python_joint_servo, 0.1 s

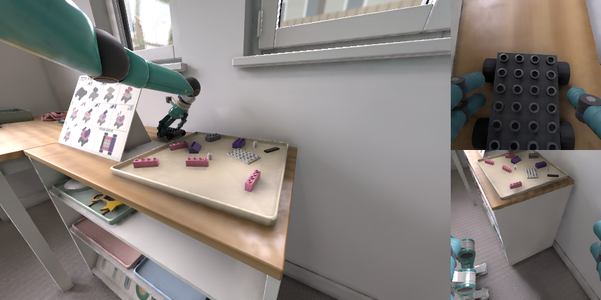R joints 17 68 44 118 128 -89 49, 364 -303 294, 22 82 -52, 97 -23 5, 126, tips 0 -75 146, 12 74 147, -12 74 147. L joints 75 66 -49 42 -137 82 5, 558 686 34, -9 62 -78, 99 13 -1, 81, tips 0 50 145, 12 -48 147, -12 -48 147. Torso joints 405. Base. Head 38 22. Camera 172 57 210, 73 57 -37, 62 -79 0
right.servo_j([0.290, 1.194, 0.776, 2.065, 2.232, -1.546, 0.854])
right.gripper.move(0.126)
right.move_thumb(0.000, -0.075, 0.146)
right.move_index(0.012, 0.074, 0.147)
right.move_middle(-0.012, 0.074, 0.147)
left.servo_j([1.303, 1.144, -0.862, 0.731, -2.386, 1.434, 0.080])
left.gripper.move(0.081)
left.move_thumb(0.000, 0.050, 0.145)
left.move_index(0.012, -0.048, 0.147)
left.move_middle(-0.012, -0.048, 0.147)
torso.move(0.405)
base.move(0.000, 0.000, 0.000)
head.move(0.664, 0.384)

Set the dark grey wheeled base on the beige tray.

left.servo_j([1.304, 1.143, -0.862, 0.726, -2.386, 1.430, 0.077])
left.gripper.move(0.082)
left.move_thumb(0.000, 0.051, 0.146)
left.move_index(0.012, -0.049, 0.147)
left.move_middle(-0.012, -0.049, 0.147)
